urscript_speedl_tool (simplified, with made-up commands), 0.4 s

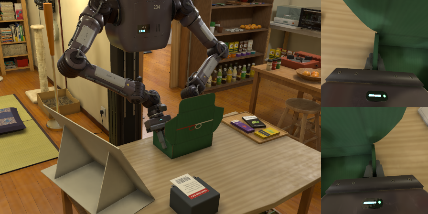R 47 692 1193, 35 78 -52, -83 0 -55, 9. L 222 712 1308, 33 80 -50, -83 0 -55, 9. Base. Camera 1494, 1 40 92, 100 -3 0

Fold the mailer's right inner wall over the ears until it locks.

right: speedl(in_tool([-0.005, 0.000, 0.008, 0.01, 0.00, 0.00]), a=5)
right: rq_move(236)
left: speedl(in_tool([0.000, 0.000, 0.000, 0.00, 0.00, 0.00]), a=5)
left: rq_move(255)
set_base([0.000, 0.000, 0.000])
